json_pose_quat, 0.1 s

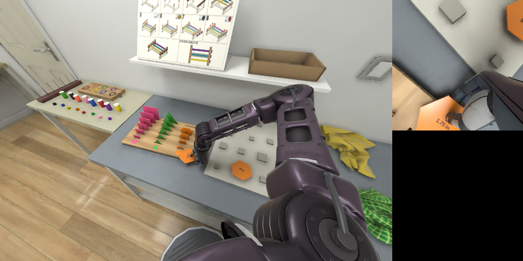R 415 -181 26, 48 49 -73, -51 -52 -68, 2, tips 13 28 104, 20 44 104, 6 42 104, -8 33 52, -17 33 47. Base. Head -28 47. Camera 121 -40 557, 60 -32 -73, -47 -88 0
{"arm": {"position": [0.415, -0.181, 0.026], "rotation": [0.341, -0.861, 0.352, -0.137], "gripper": 0.002, "thumb": [0.013, 0.028, 0.104], "index": [0.020, 0.044, 0.104], "middle": [0.006, 0.042, 0.104], "ring": [-0.008, 0.033, 0.052], "little": [-0.017, 0.033, 0.047]}, "base": [0.000, 0.000, 0.000], "head": [-0.489, 0.819]}

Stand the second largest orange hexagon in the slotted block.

{"arm": {"position": [0.415, -0.182, 0.033], "rotation": [0.339, -0.862, 0.352, -0.137], "gripper": 0.000, "thumb": [0.014, 0.043, 0.098], "index": [0.018, 0.038, 0.102], "middle": [0.005, 0.036, 0.101], "ring": [-0.008, 0.033, 0.050], "little": [-0.017, 0.033, 0.045]}, "head": [-0.491, 0.819]}
